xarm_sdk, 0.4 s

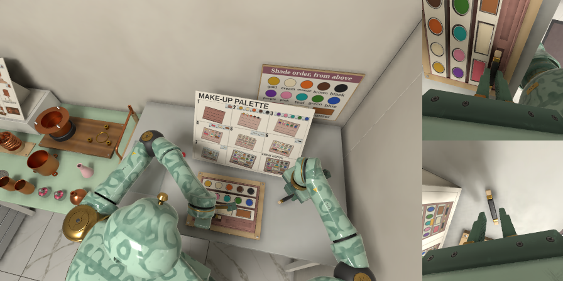R 573 -260 48, 0 0 -100, -56 -83 0, 27. L 360 -29 49, 10 3 -99, -94 -31 -11, 12. Base. Camera 192 -190 935, 43 29 -86, 49 -87 -5
right.set_servo_cartesian([573.4, -260.2, 48.1, -179.9, 0.3, -34.1])
right.set_gripper_position(208)
left.set_servo_cartesian([359.8, -29.2, 48.9, -173.8, -0.1, -71.6])
left.set_gripper_position(92)
base.move(0.0, 0.0, 0.0)

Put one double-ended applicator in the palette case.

right.set_servo_cartesian([569.4, -258.1, 34.1, -179.9, -10.6, -34.6])
left.set_servo_cartesian([356.4, -30.3, 36.5, -173.4, -0.3, -72.1])
left.set_gripper_position(53)
base.move(-0.1, 0.0, 0.0)
